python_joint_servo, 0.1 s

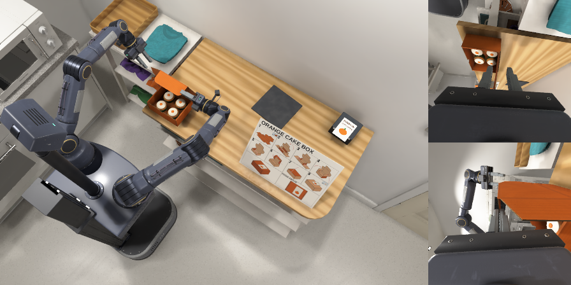R joints 19 58 13 68 56 84 -42, 583 -81 207, -4 100 0, 15 0 -99, 1. L joints -8 49 -29 54 36 83 76, 621 177 199, 3 -57 -82, 100 6 -1, 30. Torso joints 570. Base. Camera -35 -704 1671, 31 22 -93, 57 -82 0
right.servo_j([0.325, 1.009, 0.235, 1.182, 0.978, 1.459, -0.734])
right.gripper.move(0.001)
left.servo_j([-0.136, 0.864, -0.501, 0.947, 0.636, 1.451, 1.322])
left.gripper.move(0.030)
torso.move(0.570)
base.move(0.000, 0.000, 0.000)

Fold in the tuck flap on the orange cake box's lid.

right.servo_j([0.284, 0.998, 0.186, 1.140, 1.030, 1.498, -0.224])
right.gripper.move(0.000)
left.servo_j([-0.135, 0.864, -0.501, 0.946, 0.636, 1.452, 1.322])
